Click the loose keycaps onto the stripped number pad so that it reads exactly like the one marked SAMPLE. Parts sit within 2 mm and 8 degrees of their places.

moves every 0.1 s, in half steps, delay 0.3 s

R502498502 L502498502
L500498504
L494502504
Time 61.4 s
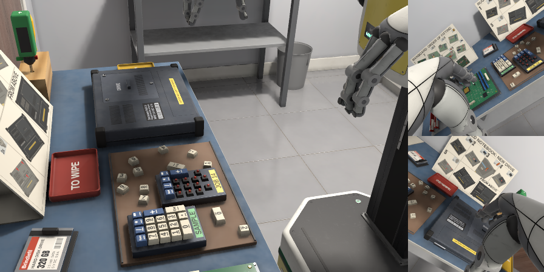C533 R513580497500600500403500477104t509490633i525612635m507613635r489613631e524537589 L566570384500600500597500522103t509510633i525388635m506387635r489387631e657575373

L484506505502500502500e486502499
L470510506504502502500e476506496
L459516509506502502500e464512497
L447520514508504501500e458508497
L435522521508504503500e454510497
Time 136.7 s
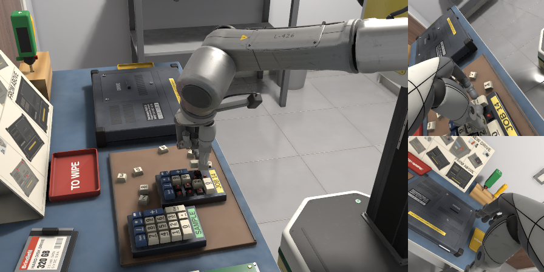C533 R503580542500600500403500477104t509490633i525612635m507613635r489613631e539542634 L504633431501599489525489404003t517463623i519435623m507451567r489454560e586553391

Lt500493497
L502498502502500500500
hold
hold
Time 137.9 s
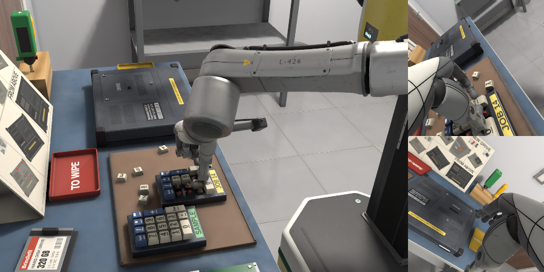C533 R503580542500600500403500477104t509490633i525612635m507613635r489613631e539542634 L503636430499600503529504404003t517463622i519435623m507451567r489454560e589559388

hold
L502502502492500497500
L500502504484500495500
L500500504488500497500
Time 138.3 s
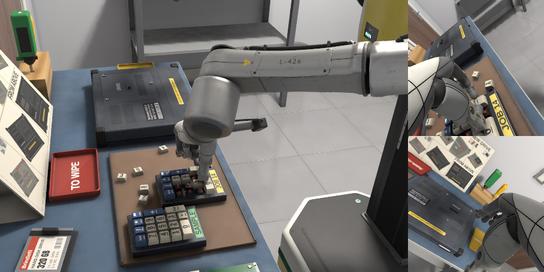C533 R503580542500600500403500477104t509490633i525612635m507613635r489613631e539542634 L503636430499600503529503404003t517463622i519435623m507451567r489454560e589559388

hold
hold
hold
L502500502t500494498i500503499
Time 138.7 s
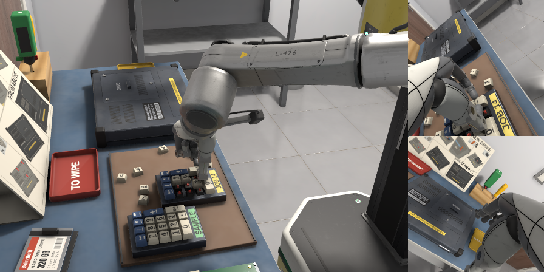C533 R503580542500600500403500477104t509490633i525612635m507613635r489613631e539542634 L503636430501600495529495404003t517463622i519436623m507451567r489454560e588557390

L502500502498500498500t500498500i500501500
L502500502494500498500t500501500i500499500
L500500502492500499500
L500498502490500499500t500501500i500499500
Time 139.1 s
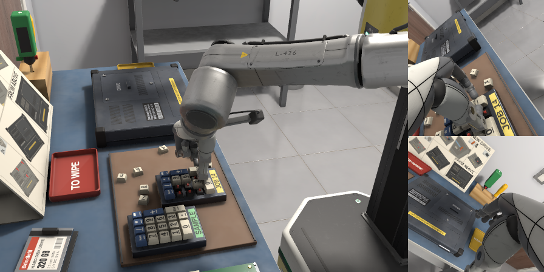C533 R503580542500600500403500477104t509490633i525612635m507613635r489613631e539542634 L503636430501600495529495404003t517463622i519435623m507451567r489454560e588557390

L502498504492500499500t500501500i500499500
L502496504494500498500t500501500i500498500
L502490502t500501500
L502484500i500499500
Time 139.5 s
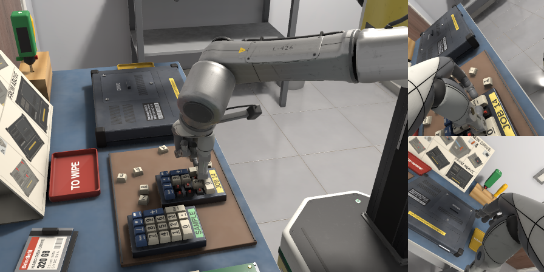C533 R503580542500600500403500477104t509490633i525612635m507613635r489613631e539542634 L503636430503599489529489405006t517465623i519434623m507451567r489454560e586555391

L502480498t500501499m500500501r500501501
L502478494m500501506r500502505
L501486486m500502508r500501507
L501494480m500502508r500500507
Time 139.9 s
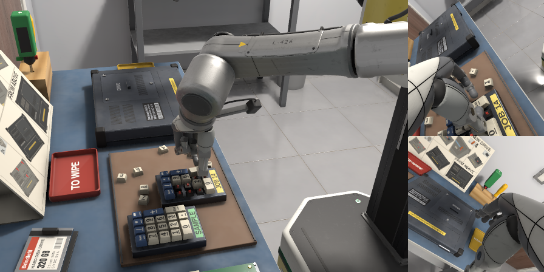C533 R503580542500600500403500477104t509490633i525612635m507613635r489613631e539542634 L503635430503599487529487405008t517466623i519433623m507451567r489454560e586554391

L501500486m500500506r500501506
Lm500500504
Lr500501503
Li499500501m500500502
